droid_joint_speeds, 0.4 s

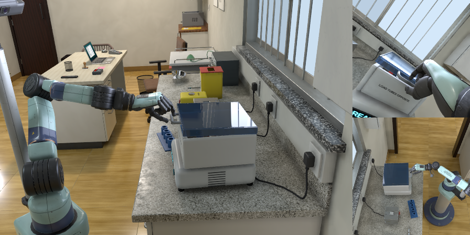R joints 30 -52 50 125 102 44 -69, 263 383 236, 40 48 -78, 51 60 62, 9, tips 15 30 124, 15 64 125, 7 44 74, -10 40 66, -22 39 59. Camera 1037 -322 666, -67 64 -38, 70 71 -5

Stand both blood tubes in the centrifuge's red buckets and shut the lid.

[0.43, 0.27, 0.16, -0.79, -1.04, 0.57, 0.90, 0.91, 0.000, 0.000, 0.000, 0.000, 0.000, 0.000, 0.000, 0.000, 0.000, 0.000, 0.000, 0.000, 0.000, 0.000, 0.000]
